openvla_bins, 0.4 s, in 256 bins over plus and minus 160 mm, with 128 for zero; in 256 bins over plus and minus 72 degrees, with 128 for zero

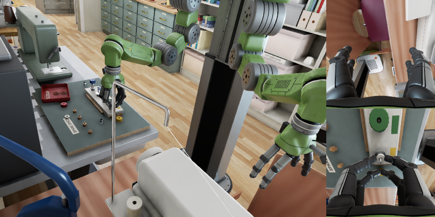R -218 -20 1042, -12 85 52, 79 -24 56, 14, tips 18 -15 146, 18 15 146, -18 6 143, -18 -6 143. L 313 172 643, -12 85 52, -92 11 -38, 126, tips 18 74 147, 18 -74 147, -18 -74 147, -18 74 147. Base. Camera 625, 12 -85 -52

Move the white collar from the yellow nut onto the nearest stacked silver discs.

127 132 130 128 128 128 1 128 128 128 128 128 128 128 128 128 128 128 128 128 128 128 128 128 128 255 128 128 128 128 128 128 128 128 128 128 128 128 128 128 128
